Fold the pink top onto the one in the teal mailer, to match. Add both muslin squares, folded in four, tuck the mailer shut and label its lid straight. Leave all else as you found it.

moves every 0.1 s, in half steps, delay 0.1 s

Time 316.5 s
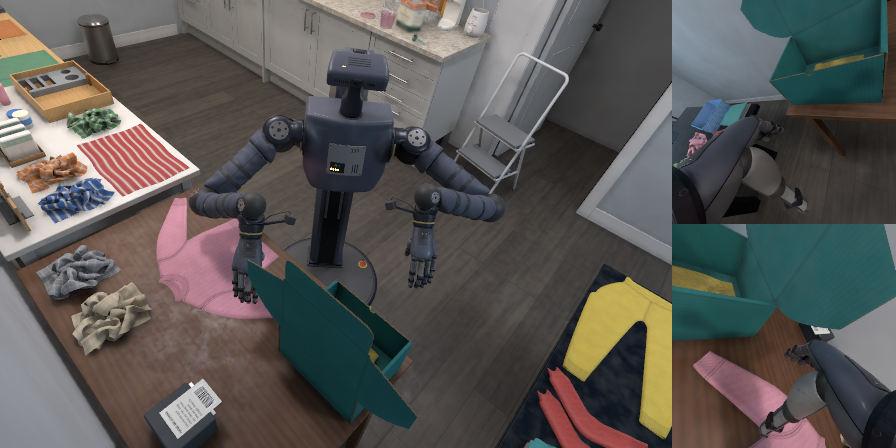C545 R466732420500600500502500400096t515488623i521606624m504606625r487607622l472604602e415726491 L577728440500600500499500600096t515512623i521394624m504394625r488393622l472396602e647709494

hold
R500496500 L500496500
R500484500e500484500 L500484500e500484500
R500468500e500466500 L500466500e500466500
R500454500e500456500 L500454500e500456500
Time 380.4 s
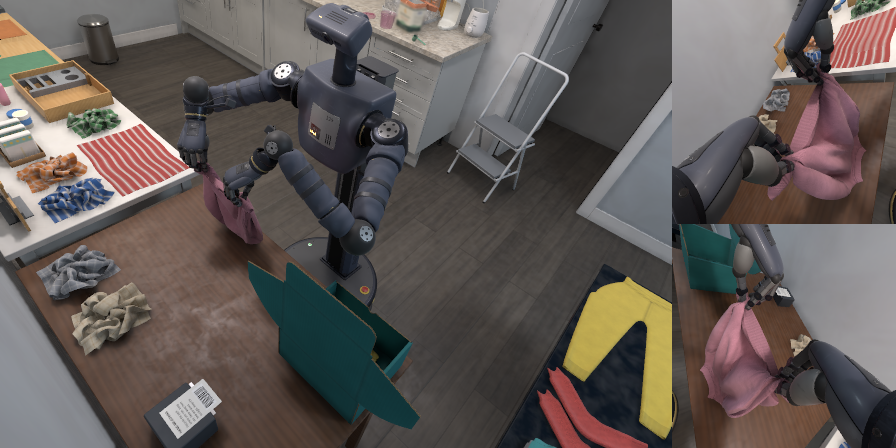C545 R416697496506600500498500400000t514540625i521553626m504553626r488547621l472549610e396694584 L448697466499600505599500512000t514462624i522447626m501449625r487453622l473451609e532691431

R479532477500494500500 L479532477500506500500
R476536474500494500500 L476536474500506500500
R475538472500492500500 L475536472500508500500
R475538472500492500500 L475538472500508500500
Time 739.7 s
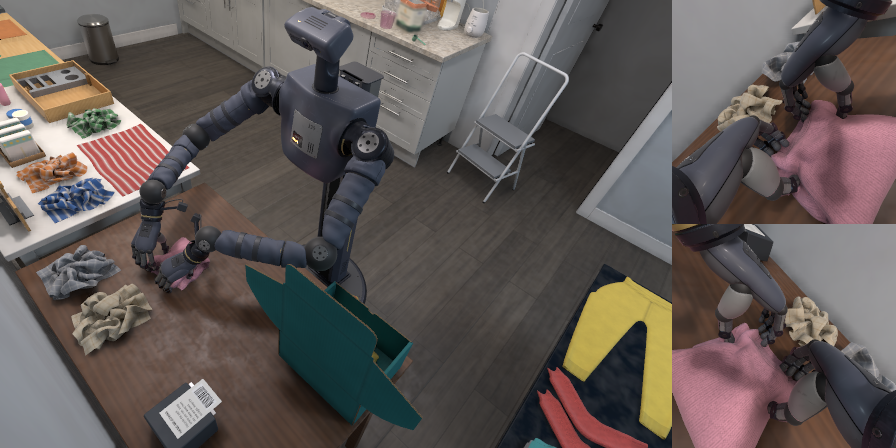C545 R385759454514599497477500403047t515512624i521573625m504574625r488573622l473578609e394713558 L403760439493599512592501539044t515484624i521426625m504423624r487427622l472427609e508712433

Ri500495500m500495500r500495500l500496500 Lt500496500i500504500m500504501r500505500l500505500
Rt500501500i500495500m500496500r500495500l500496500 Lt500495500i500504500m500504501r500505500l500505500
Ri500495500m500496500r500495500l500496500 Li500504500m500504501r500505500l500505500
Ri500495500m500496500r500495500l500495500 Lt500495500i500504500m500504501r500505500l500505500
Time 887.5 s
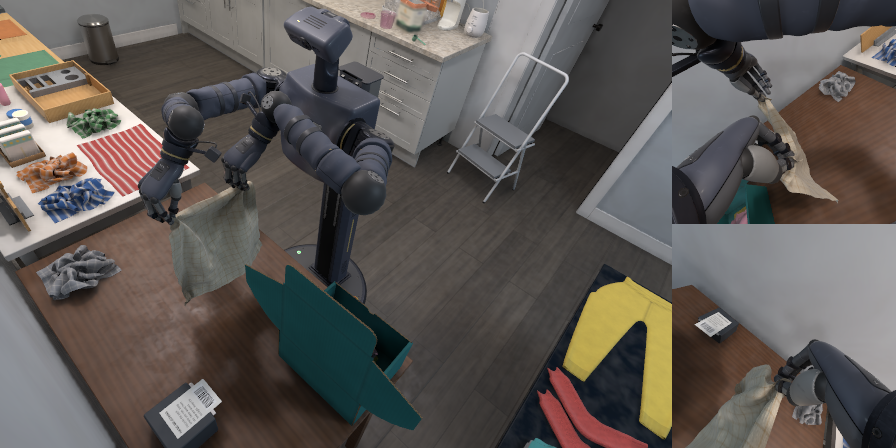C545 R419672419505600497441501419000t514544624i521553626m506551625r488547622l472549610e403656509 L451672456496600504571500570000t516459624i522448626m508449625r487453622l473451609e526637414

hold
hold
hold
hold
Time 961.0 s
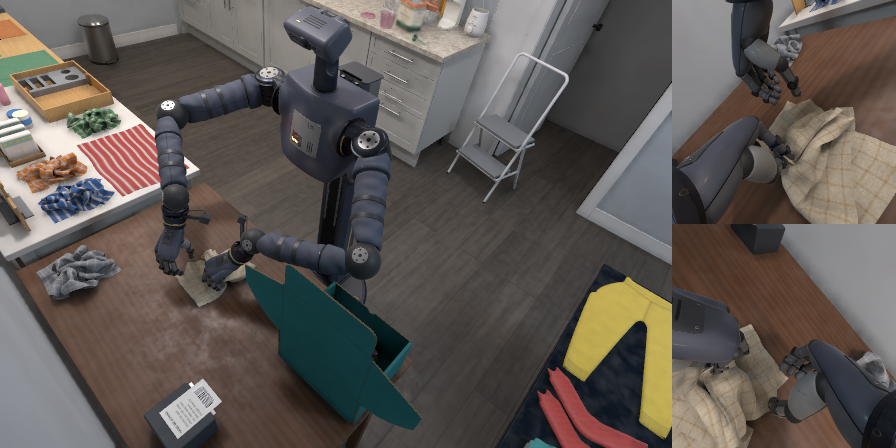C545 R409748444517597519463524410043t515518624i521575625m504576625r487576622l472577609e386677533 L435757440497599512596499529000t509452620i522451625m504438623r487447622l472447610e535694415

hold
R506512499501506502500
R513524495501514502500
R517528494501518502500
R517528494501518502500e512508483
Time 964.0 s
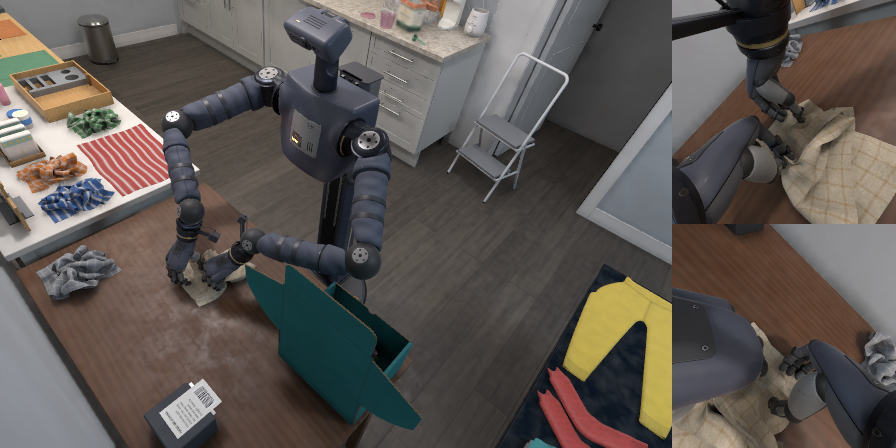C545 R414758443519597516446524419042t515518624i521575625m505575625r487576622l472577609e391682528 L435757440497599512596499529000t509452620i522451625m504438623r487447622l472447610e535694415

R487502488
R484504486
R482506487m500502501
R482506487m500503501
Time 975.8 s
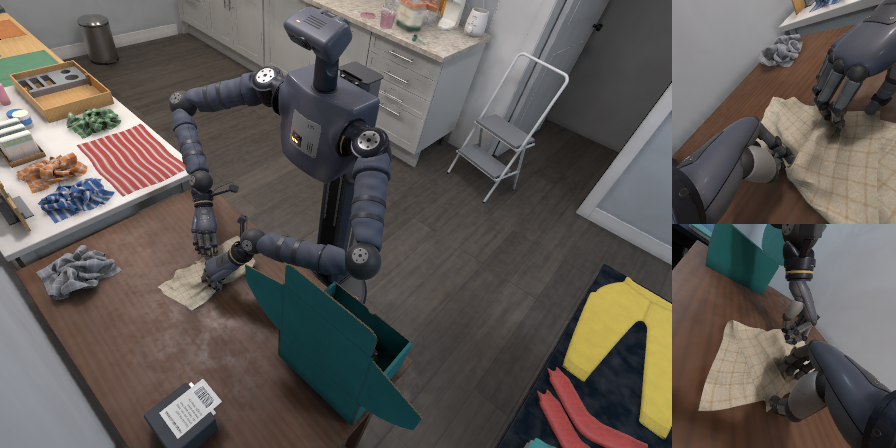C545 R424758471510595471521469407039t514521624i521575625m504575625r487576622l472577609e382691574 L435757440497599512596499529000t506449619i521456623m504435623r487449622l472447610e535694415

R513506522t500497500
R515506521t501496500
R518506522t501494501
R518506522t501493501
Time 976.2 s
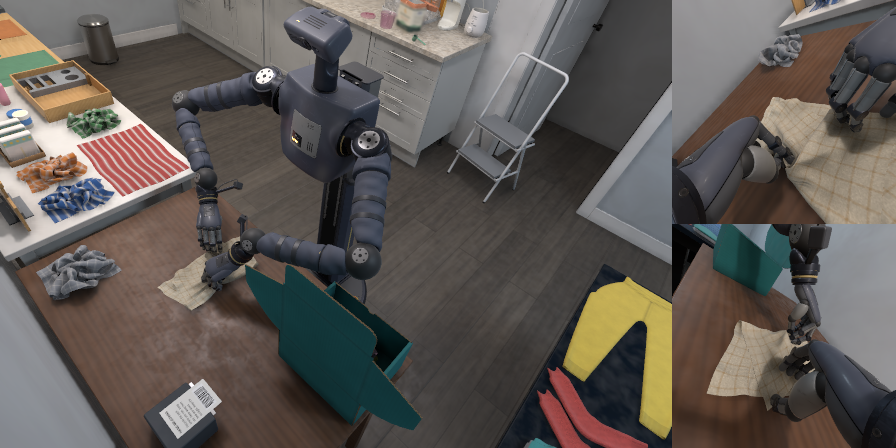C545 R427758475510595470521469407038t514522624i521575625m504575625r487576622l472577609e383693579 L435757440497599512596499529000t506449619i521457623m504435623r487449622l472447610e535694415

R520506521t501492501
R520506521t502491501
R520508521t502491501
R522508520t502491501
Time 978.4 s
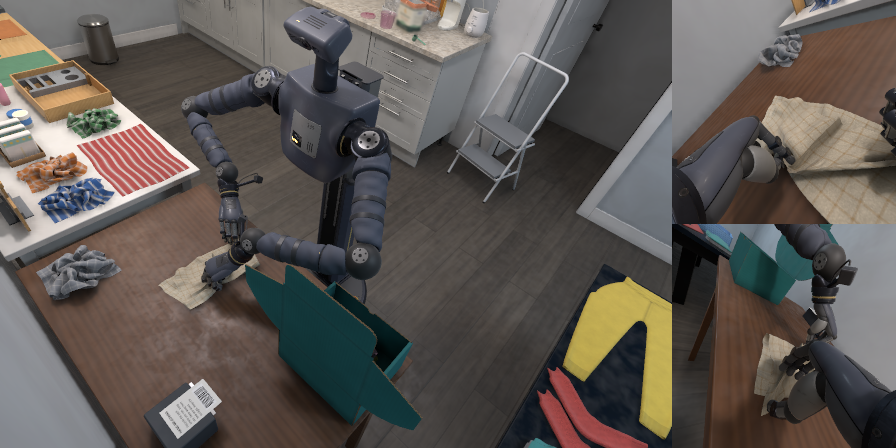C545 R442758484510595471521469407046t516514625i521575625m504575625r487576622l472577609e388702585 L435757440497599512596499529000t506449619i521457623m504435623r487449622l472447610e535694415

Rt502498500
Rt501499500
Rt501499500
R500498500500500500500t500494500i500506500m500506500r500506500l500506500
R500486496502500499500t500489500i500509500m500509500r500509500l500509500
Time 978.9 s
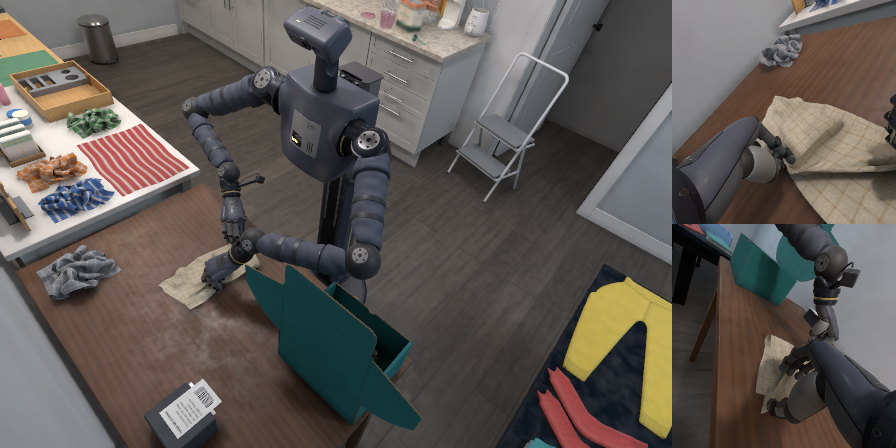C545 R443758484510595471521469407045t517515624i521575625m504575625r487576622l472577609e388702585 L435757440497599512596499529000t506449619i521457623m504435623r487449622l472447610e535694415

R499474494503500501500t499491500
R498468492504500500500t499498500
R495466489504500500500t499503500
R476472483509508500500
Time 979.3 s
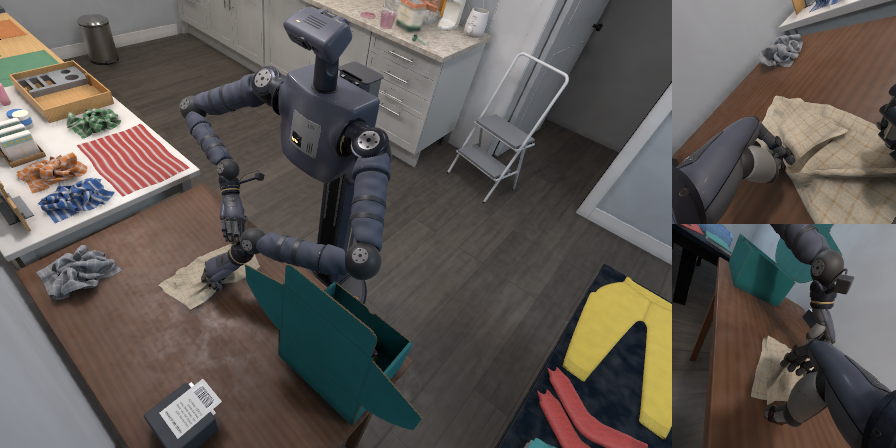C545 R443753483510596473521471407063t516506625i521583625m504584625r487584622l472586609e386699583 L435757440497599512596499529000t506449619i521457623m504435623r487449622l472447610e535694415

R456476475514518497500
R444478470516522496500
R444480470514522497500
R444480470515522499500
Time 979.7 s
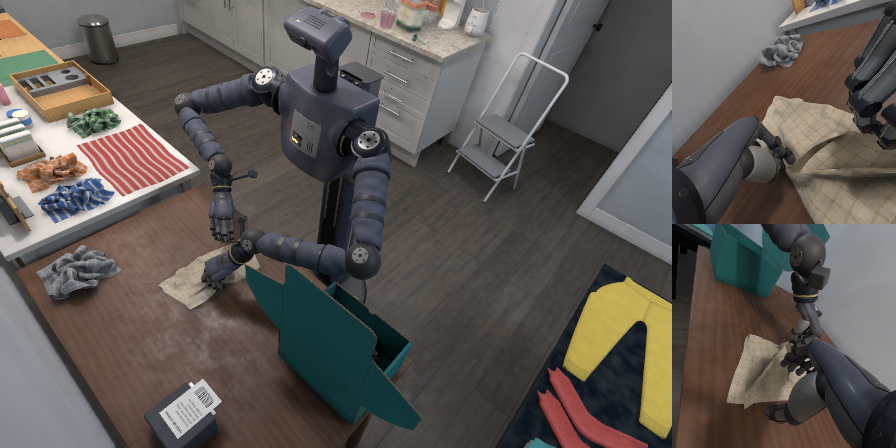C545 R435748479509598481511480403060t515509625i521584625m504584625r487584622l472586609e383694578 L435757440497599512596499529000t506449619i521457623m504435623r487449622l472447610e535694415

R447482471517522498500e487472466
R460488469514524497500
R475498463510524497500
R481502463508524498500
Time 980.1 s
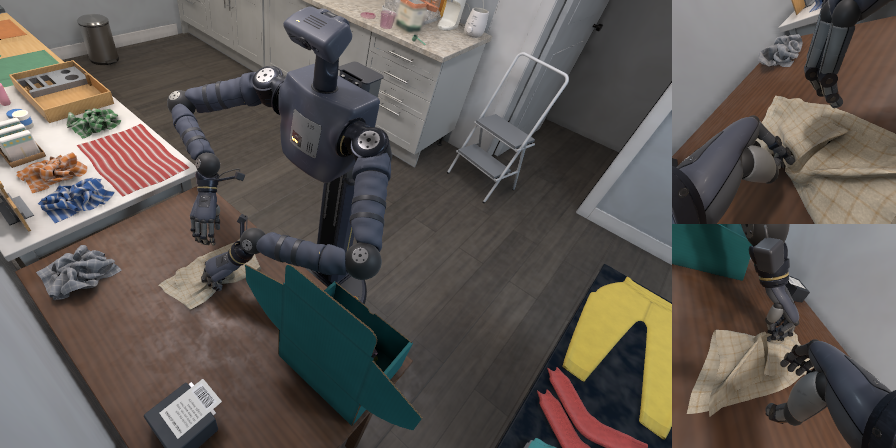C545 R424744472509599490493491401060t515509625i521584625m504584625r487584621l472586609e381689571 L435757440497599512596499529000t506449619i521457623m504435623r487449622l472447610e535694415

R481502463508524498500
R481502463507526496500
R483502466507524496500
R489500479506514499500
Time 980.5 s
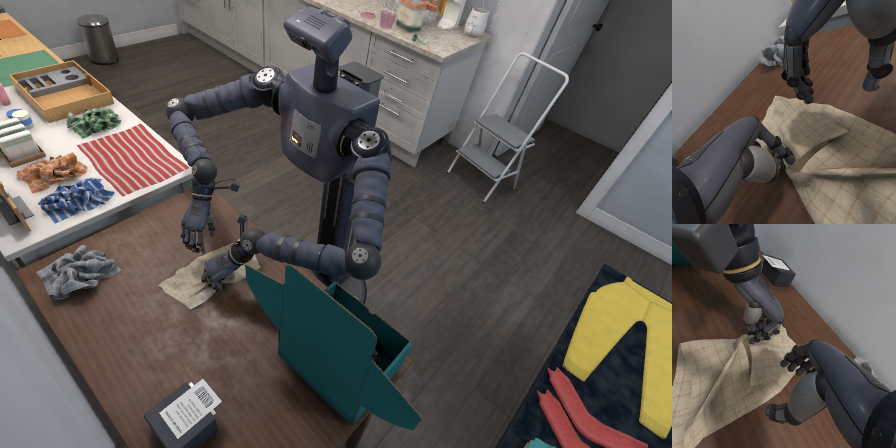C545 R419745463510599495473498404060t515509625i521584625m504584625r487584621l472586609e383692560 L435757440497599512596499529000t506449619i521457623m504435623r487449622l472447610e535694415

hold
hold
R501500502498500501500
hold
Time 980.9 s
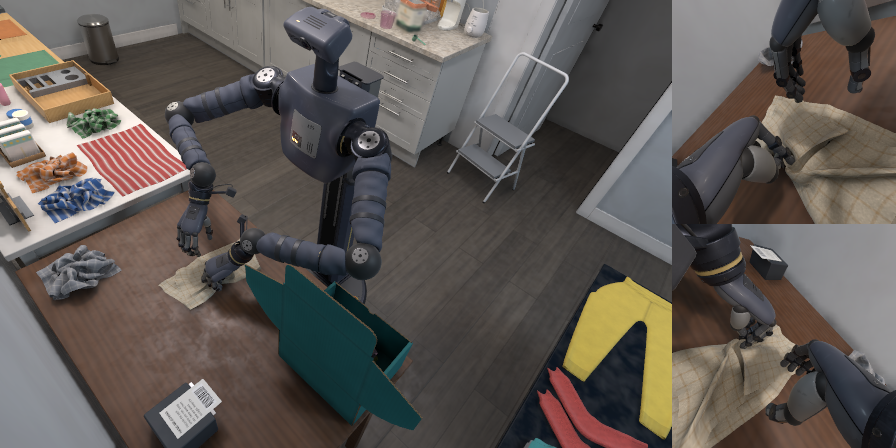C545 R418745462510599497469500405060t515509625i521584625m504584625r487584621l472586609e383692558 L435757440497599512596499529000t506449619i521457623m504435623r487449622l472447610e535694415

hold
R504506496500506500500t500496500i500504500m500504500r500504500l501502501 L502500499504504500500
R508514489501512502500 L502498499508510503500
R511516486501512502500 L502498499511512504500
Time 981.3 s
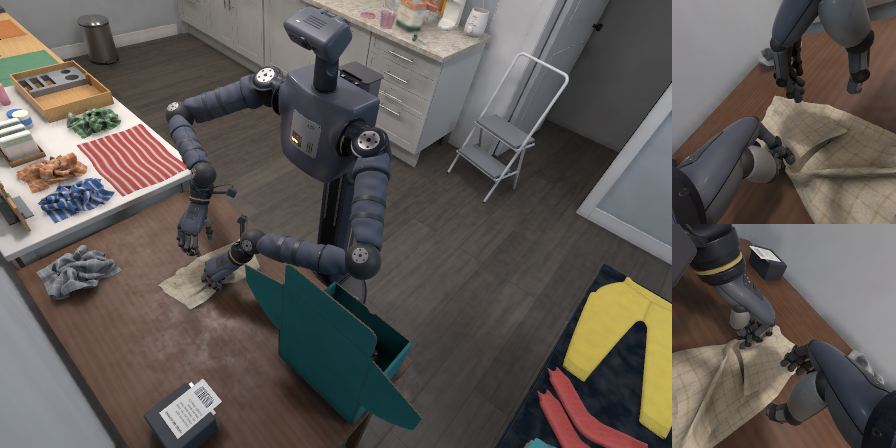C545 R418745461510599496467500406061t515509625i521585625m504585625r487585622l472587609e383693558 L435757440497599513596499528000t506449619i521457623m504435623r487449622l472447610e535694415

R512516487501514502500l500502499 L500498500513514503500
R512514487501514502500 L500496500513514503500
R512514487502514504500e511510472 L500496500511512504500
R512514487502514504500l500500501 L502498499510512502500
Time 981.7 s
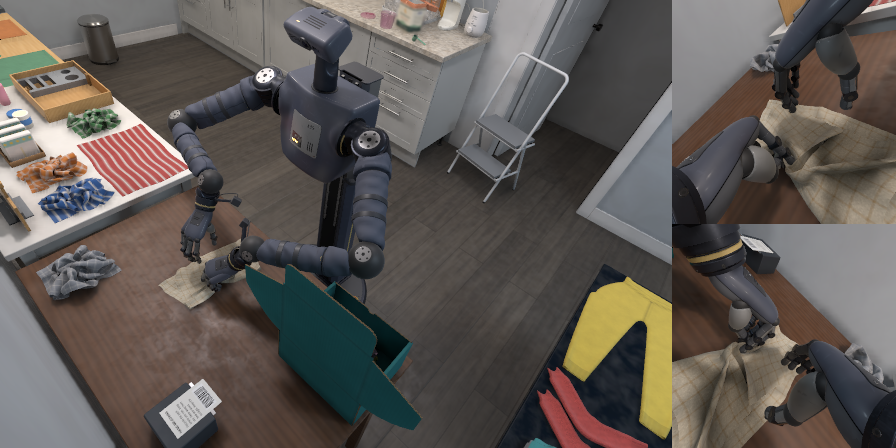C545 R421749458508600496457500410067t515505625i521588625m504588625r487588621l473590609e386697551 L435757440497597523599499517000t506449619i521457623m504435623r487449622l472447610e537691413

R510514488501512502500l500498501 L501498497510510502500
R506522495l500500501 L499496498508506503500
R502530499500502500500 L500498500503502501500
R500532500
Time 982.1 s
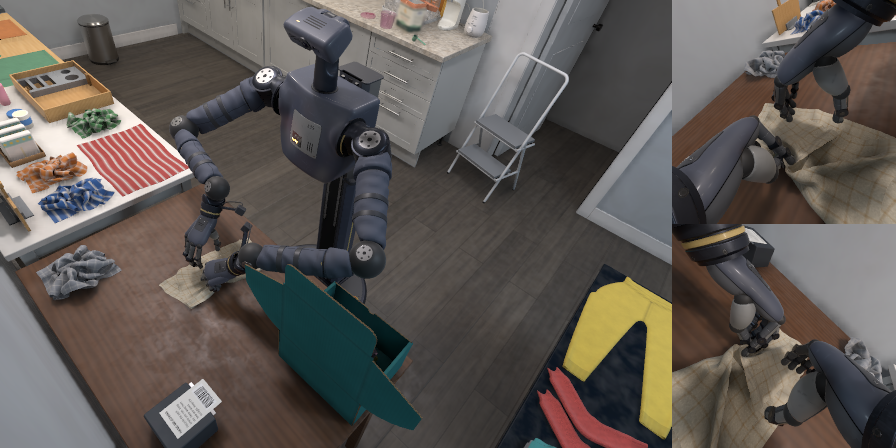C545 R423752456506600497451500413067t515505625i521588625m504588625r487588621l473588610e388699548 L435756440497596529599500511000t506449619i521457623m504435623r487449622l472447610e537690413

R500530500
R500518500
hold
hold
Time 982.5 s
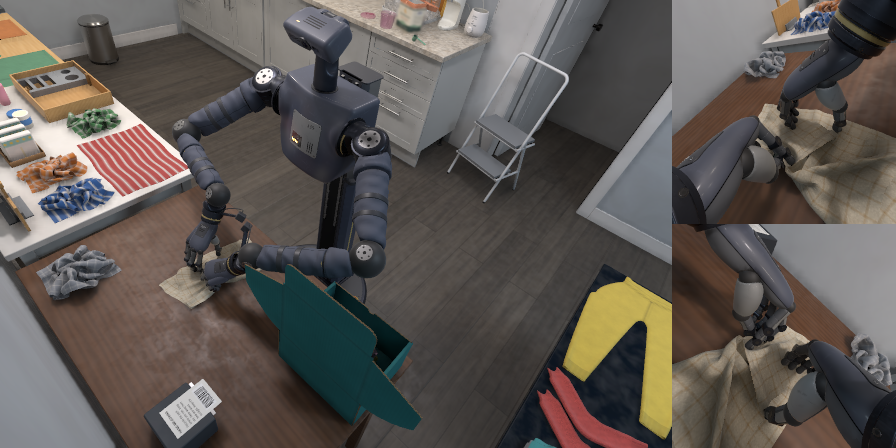C545 R423758456507600497450500413068t515505625i521588625m504588625r487588621l472590609e390702549 L435756440497596529599500511000t506449619i521457623m504435623r487449622l472447610e537690413

R501500502
R501502502
R500504500
R502504499
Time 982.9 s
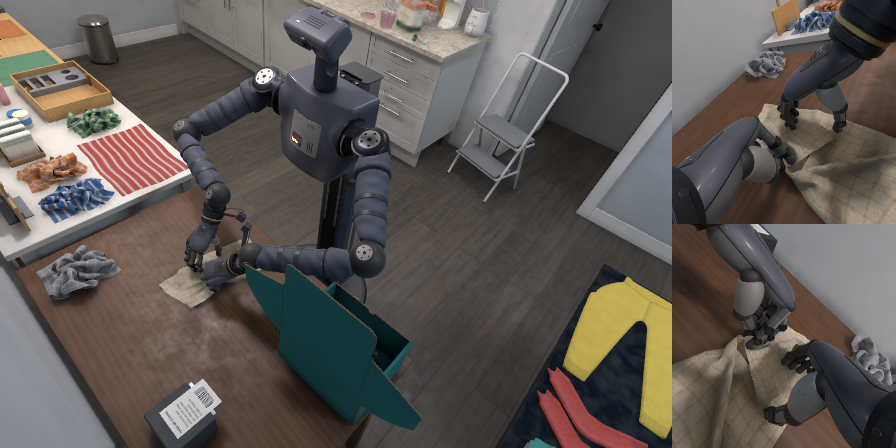C545 R423759456507600497450500413068t515505625i521588625m504588625r487588621l472590609e390703549 L435756440497596529599500511000t506449619i521457623m504435623r487449622l472447610e537690413

R502504499
R500504500
R500504500
hold
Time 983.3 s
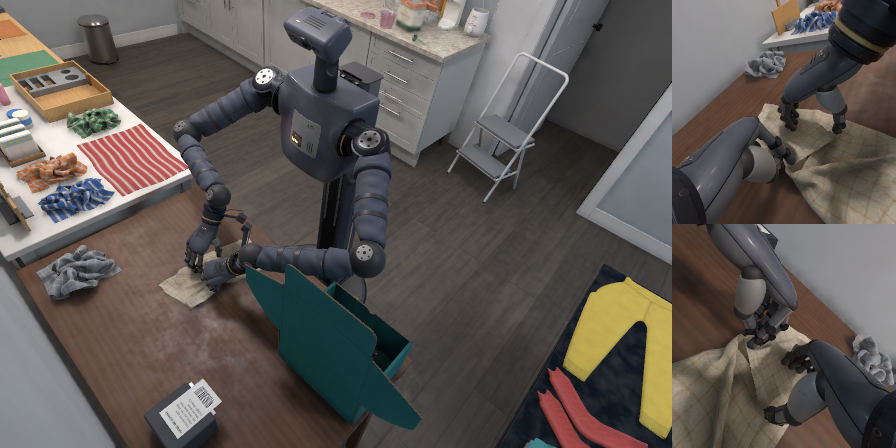C545 R423760456507600497450500413068t515505625i521588625m504588625r487588621l472590609e390703549 L435756440497596529599500511000t506449619i521457623m504435623r487449622l472447610e537690413

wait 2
R500502500
R500504500
R500504500
R501506502
R501508502
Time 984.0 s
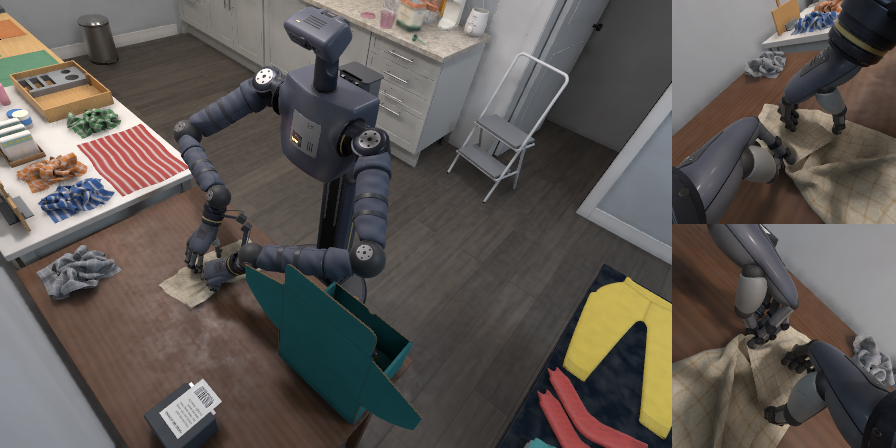C545 R423760456506600496450500413067t515505625i521588625m504588625r487588621l472590609e390703549 L435756440497596529599500511000t506449619i521457623m504435623r487449622l472447610e537690413

Rm500501501
hold
hold
R500508500t500504500i500495500m500495501r500495500l500493501
hold
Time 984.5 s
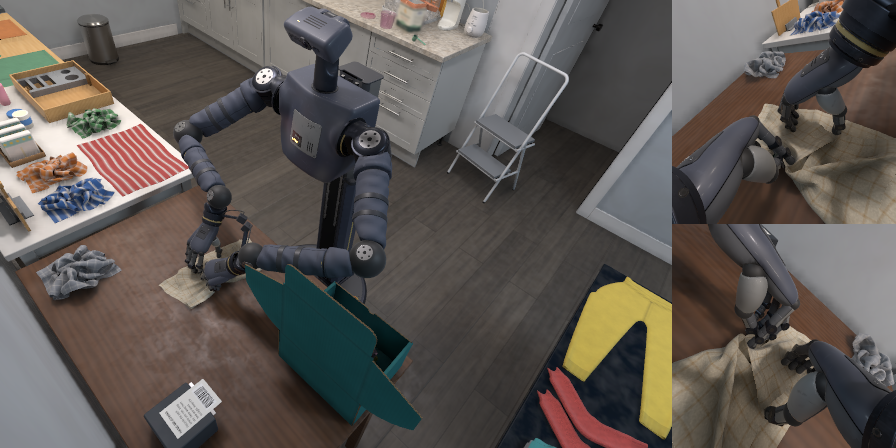C545 R423760456506600496450499413067t515505625i521587625m504588625r487588622l472590609e390704549 L435756440497596529599500511000t506449619i521457623m504435623r487449622l472447610e537690413

Ri500495500r500495500l500494500
R501510502t500504500i500495500m500495500r500495500l500496500
Ri500495500m500495500r500495500l500496500
Rt500504500i500495500r500495500l500495500
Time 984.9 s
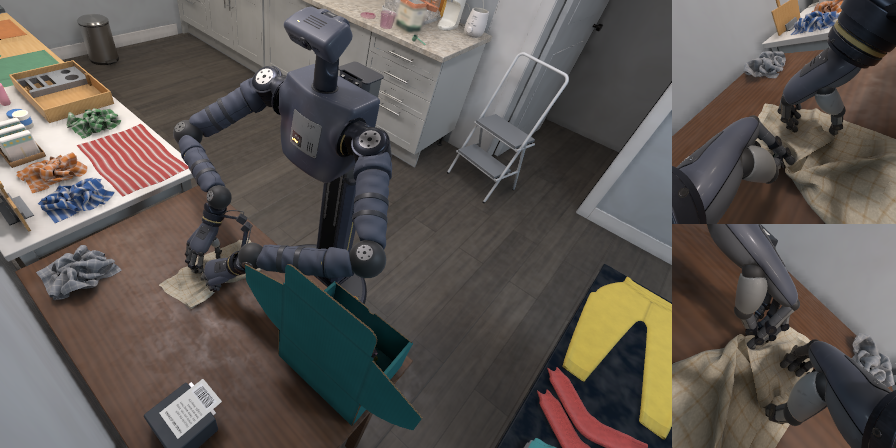C545 R423760456506600496450499413058t515509625i521580625m504583625r487580622l472581609e390704549 L435756440497596529599500511000t506449619i521457623m504435623r487449622l472447610e537690413

Rt500504500i500495500m500495501r500495500l500496500
Rt500505500i500495500r500495500l500496500
Rt500505500i500495500m500496501r500495500l500495500
Rt500505500i500495500m500495500r500495500
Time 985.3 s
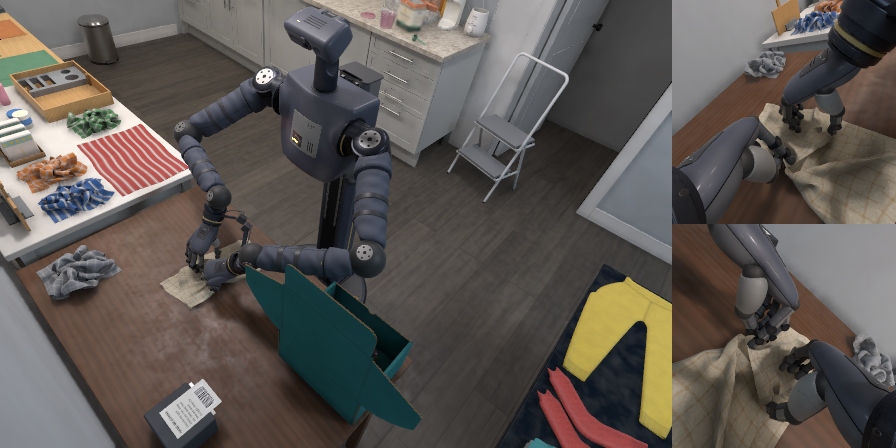C545 R423760455506600496450499413050t515512625i521574625m504580625r487575622l472576609e390704549 L435756440497596529599500511000t506449619i521457623m504435623r487449622l472447610e537690413

Rt500505500i500495500r500495500l500495500
Rt500505500i500495500m500495500r500495500l500495500
Rt500505500i500495500m500496501r500495500l500495500
Rt500506500i500495500m500496501r500495500l500495500
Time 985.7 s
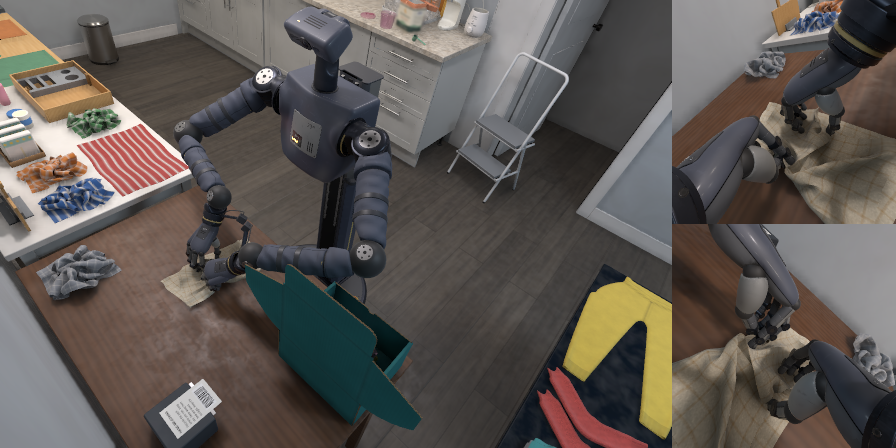C545 R423760456506600496450500413041t515516625i521568625m504575625r487568622l472569609e390703548 L435756440497596529599500511000t506449619i521457623m504435623r487449622l472447610e537690413

Rt500506500i500495500m500496501r500495500l500495500
Rt500506500i500495500m500496501r500495500l500495500
Rt500507500i500495500m500496501r500495500l500495500
R499512503t500507500i500494500m500495501r500495500l500495500
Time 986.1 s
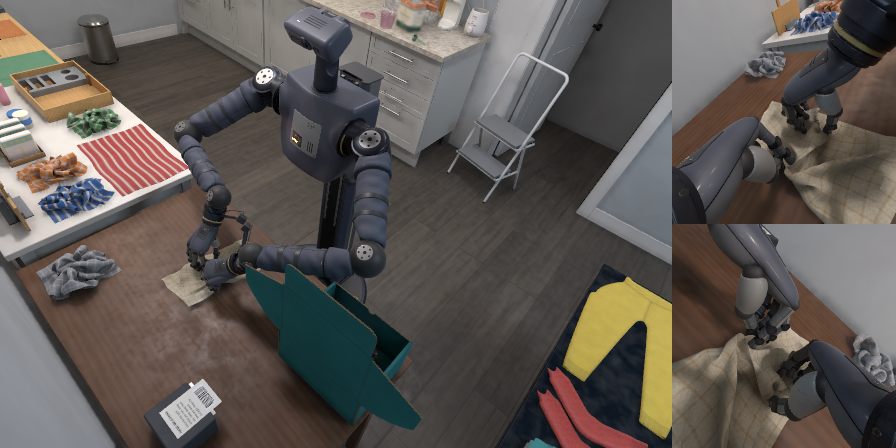C545 R423760455506600496450499413030t515521625i521561626m504571625r487562622l472563609e390703548 L435756440497596529599500511000t506449619i521457623m504435623r487449622l472447610e537690413

Rt500507500i500494500m500495500r500495500l500494500
Rt500508500i500494500m500495500r500495500l500494500
R499510503t500508499i500494499m500495500r500495500l501494500
Rt500504499i500494499m500496500r500495500l501494500
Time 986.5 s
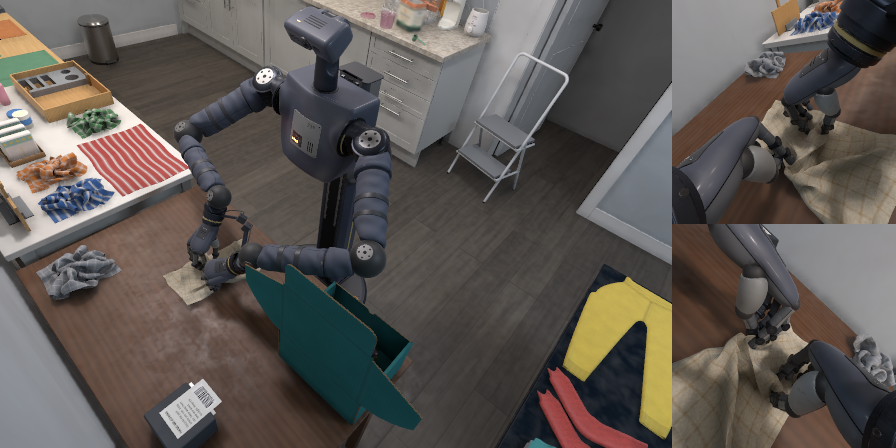C545 R423760456507600496450500413018t515527625i521554626m504565625r487556622l472555609e390703548 L435756440497596529599500511000t506449619i521457623m504435623r487449622l472447610e537690413

Ri500494499m500496500r500495500l500494500
Rm500496501r500495500
Ri500495499m500496501r500494500
Rm500496501
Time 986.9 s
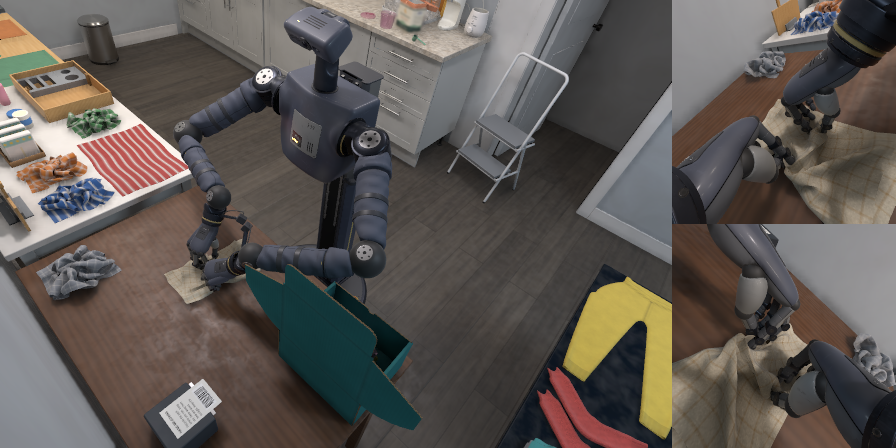C545 R423760455506600496450500413012t515528624i521549625m504559625r487549622l472550609e390703548 L435756440497596529599500511000t506449619i521457623m504435623r487449622l472447610e537690413

Rm500496500
R502510504m500496501
Rm500496501
R500510504m500497501
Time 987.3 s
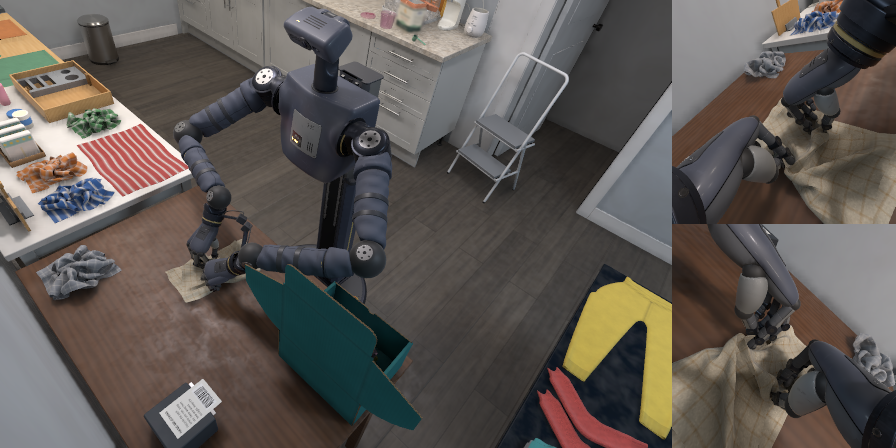C545 R423760455506600496450499413008t515528624i521547625m504554625r487546622l472549609e390704548 L435756440497596529599500511000t506449619i521457623m504435623r487449622l472447610e537690413

Rt500510498i499498499m499500500
R500512504t502527492i498490496m500497498
Rt504539482i498482491m501493496
R499510503t506541479i498479489m501491496
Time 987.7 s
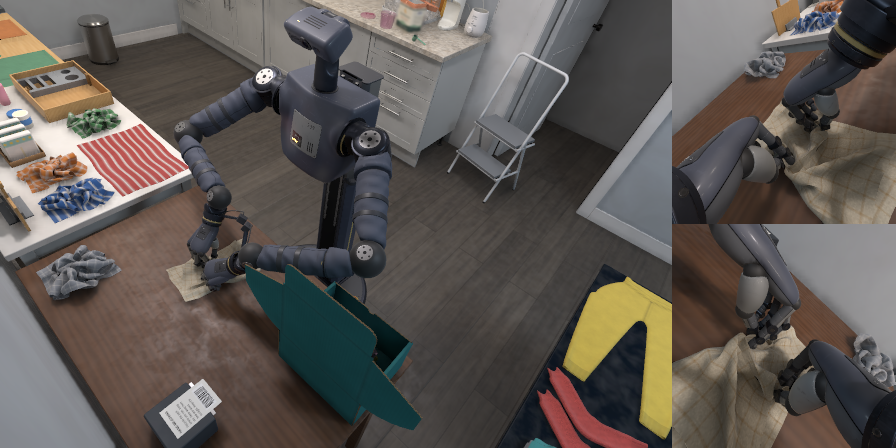C545 R423760456506600496450500413000t514535624i519547625m504551623r487546622l472549609e390704549 L435756440497596529599500511000t506449619i521457623m504435623r487449622l472447610e537690413

Rt506539479i499477488
Rm500492496
Rt506539479i497477487m500491496
Rt506540478
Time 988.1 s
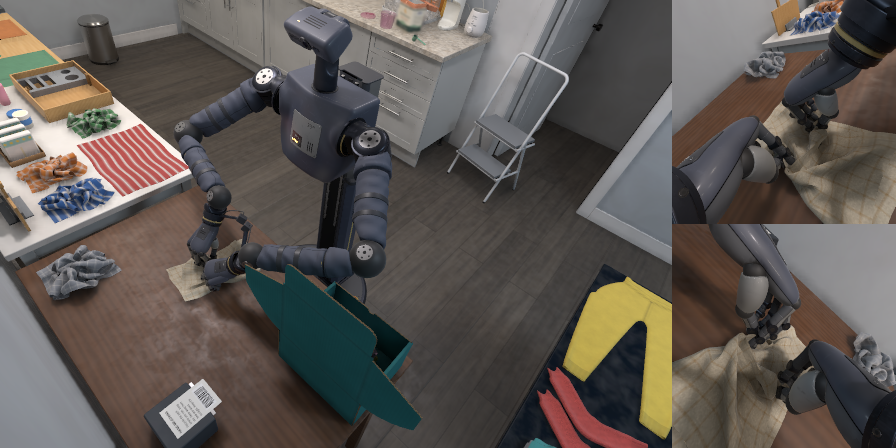C545 R423760456506600496450500413000t515536623i521547625m504549623r487546622l472549609e390704549 L435756440497596529599500511000t506449619i521457623m504435623r487449622l472447610e537690413

Rm501491496
R500510500
hold
hold
R500508500
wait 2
R500510500
hold
R502508499
hold
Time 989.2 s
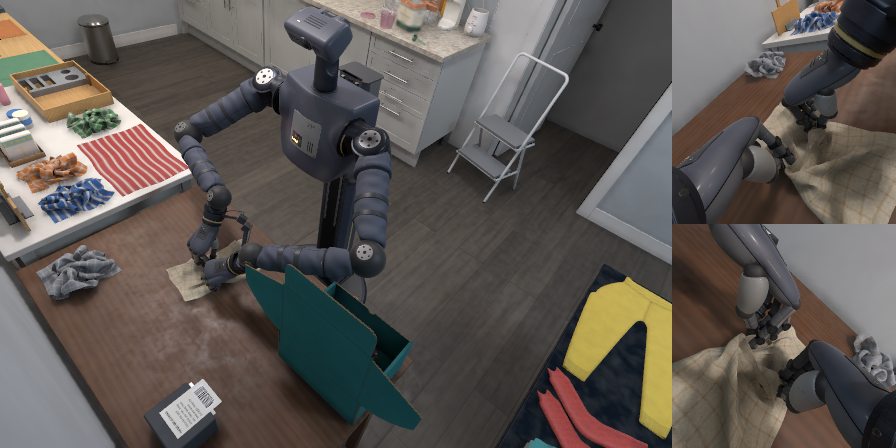C545 R423760456506600496450500413000t515537623i521548625m503547623r487546622l472549609e391704548 L435756440497596529599500511000t506449619i521457623m504435623r487449622l472447610e537690413

hold
R500510500
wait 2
R500508500
hold
R500510500
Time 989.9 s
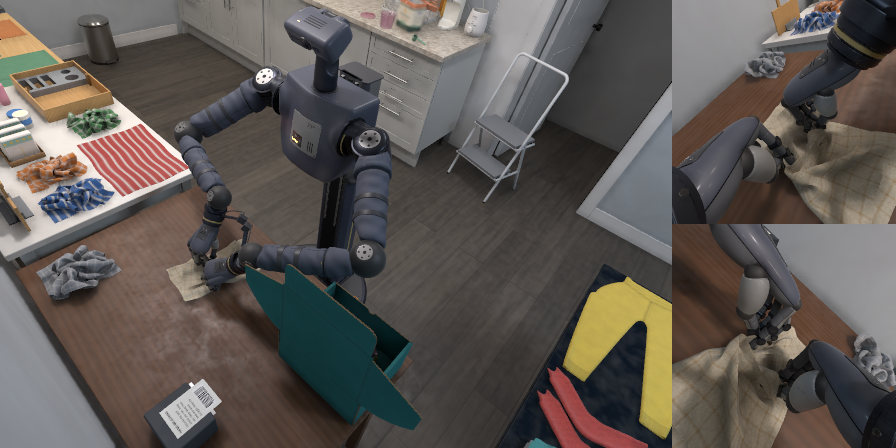C545 R423760455506600496450500413000t514538623i521548625m503547623r487546622l472549609e391704548 L435756440497596529599500511000t506449619i521457623m504435623r487449622l472447610e537690413

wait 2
R501488502499498498500 L500486500498500501500
R500468504498494496500 L501472502497500499500
R497454504497492495500 L501464502497498499500
R500450504497490495500 L502464504496498500500
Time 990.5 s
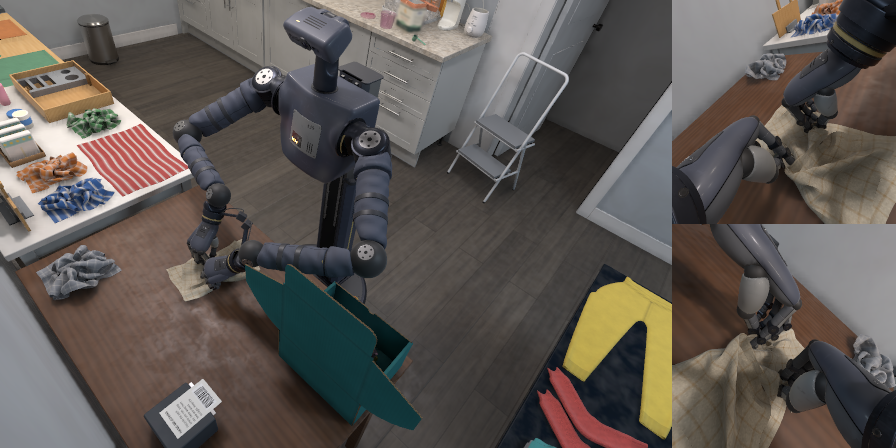C545 R423756456508600496453500412000t514539623i521549625m503547623r487546622l472549609e389701550 L436752440497596527599500511000t506449619i521457623m504435623r487449622l472447610e538688412

R502454504498492496500 L502464504496498500500e499478494
R501458502498494496500 L503464501497498499500
R501462502498494496500 L503464501497498499500
R499462503498494496500e487472505 L504466503497498499500
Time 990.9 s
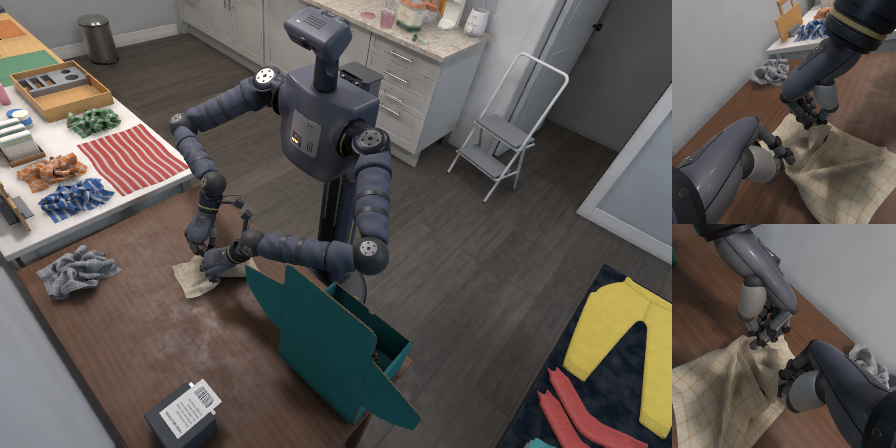C545 R424746456512599494458500409000t514539623i521549625m503547623r487546622l472549609e386697552 L436744441497597525599500513000t506449619i521457623m504435623r487449622l472447610e538684411

R502462504500494496500e488474504 L503466505497496499500
R502464504501494497500e490480503 L503468505497496499500
R501478502499496498500 L503480501
hold
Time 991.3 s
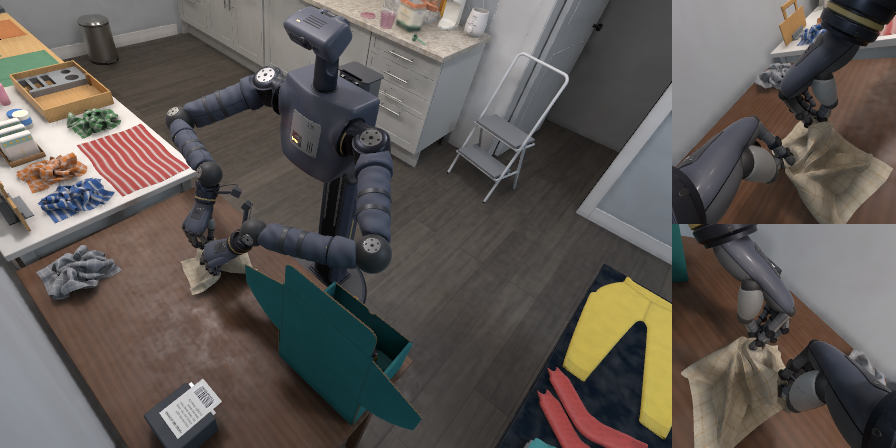C545 R424739457514599495462500408000t514539623i521549625m503547623r487546622l472549609e384693552 L436737442496597523599500515000t506449619i521457623m504435623r487449622l472447610e539681410

R500500500 L500500500
hold
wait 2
Lt513479488i498513493m501505499r500497500l499497500
L502500499t510502501i500491502m500495501r500490501l496486502
